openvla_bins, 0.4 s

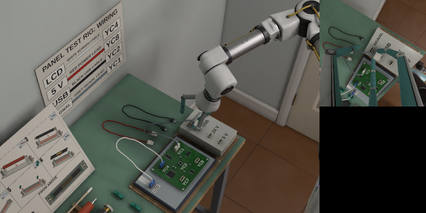R 122 51 1696, -22 44 87, 77 63 -12, 49, tips 0 -51 199, 19 11 202, -17 12 200. Base. Camera 1437, 0 -63 -78

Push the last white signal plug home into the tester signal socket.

114 120 135 161 94 155 49 128 128 128 128 128 128 128 128 128 128 128 128
